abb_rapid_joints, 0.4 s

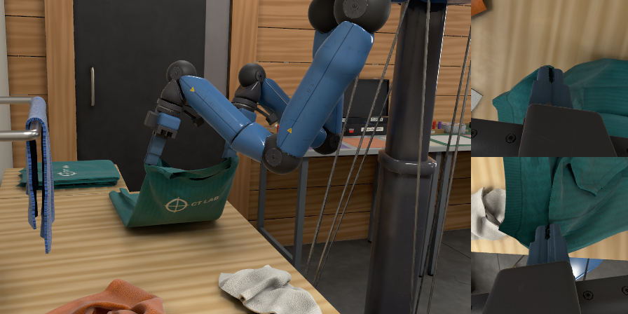R joints -27 -10 142 12 -109 10, 340 -29 1057, 23 34 -91, 43 -88 -22, 3. L joints -27 19 107 -16 -112 40, 535 49 1056, 31 12 -94, 35 -94 0, 4. Torso joints 775. Base. Camera 327 1362 1384, 0 -97 -23, -100 -1 4
T_ROB_R: MoveAbsJ [-27.3,-10.0,141.8,12.2,-109.5,9.8], vmax, fine, tool0;
T_ROB_R: g_MoveTo 3.4;
T_ROB_L: MoveAbsJ [-26.9,19.3,106.7,-15.7,-112.0,39.9], vmax, fine, tool0;
T_ROB_L: g_MoveTo 4.0;
Set_torso [774.8];
Set_base [0.0,0.0,0.0];

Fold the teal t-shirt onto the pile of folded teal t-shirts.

T_ROB_R: MoveAbsJ [-26.7,-10.1,141.8,12.6,-109.4,9.5], vmax, fine, tool0;
T_ROB_R: g_MoveTo 0.9;
T_ROB_L: MoveAbsJ [-27.1,19.4,106.5,-15.9,-112.0,40.0], vmax, fine, tool0;
T_ROB_L: g_MoveTo 1.9;
Set_base [29.4,-68.6,0.1];
